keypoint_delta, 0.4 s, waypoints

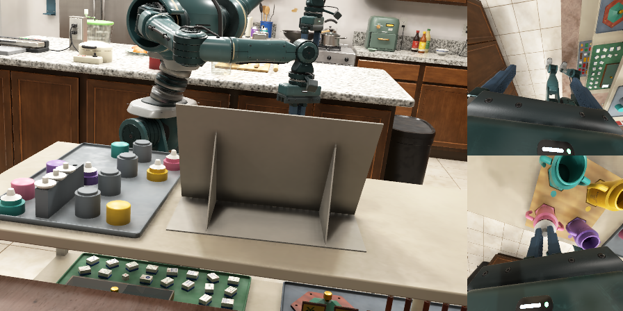R 198 346 1434, 0 100 -1, -89 -1 -45, 11. L 288 184 1960, 0 100 0, -47 0 -88, 110. Base. Camera 494, 2 29 96, 100 -8 0

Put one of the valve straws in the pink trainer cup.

R498506501491500495510500504 B500500500
